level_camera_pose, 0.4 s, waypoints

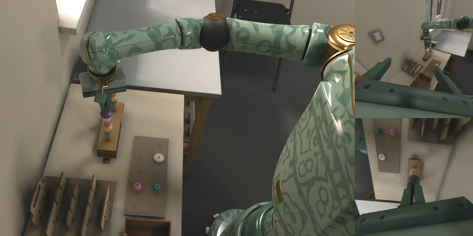R -115 730 582, 0 100 0, -95 0 -30, 6. L 125 466 85, -60 34 73, 80 34 50, 110. Camera 953, 10 79 60, 99 -12 0
R471683396500600500405500470006 L531616271440534573580534550110

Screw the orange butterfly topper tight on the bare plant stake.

R471683396500600501401499510032
